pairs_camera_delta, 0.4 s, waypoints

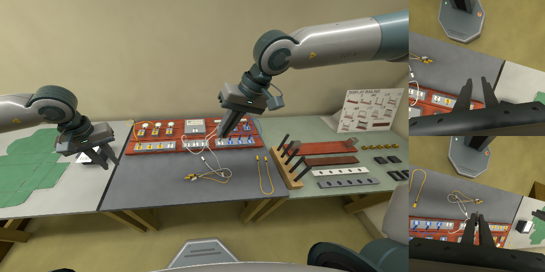R 61 -8 465, -32 64 70, -93 -9 -34, 10. L -349 103 508, 0 68 73, -87 36 -34, 26. Base. Camera 682, 0 -69 -73

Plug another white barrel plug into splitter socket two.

R: position x=-116 y=+15 z=+142 rotation rx=+20.2 ry=+2.6 rz=-0.6 grip=-10 | L: position x=-1 y=+0 z=+0 | base forward=+0 left=+0 turn_left=+0.0
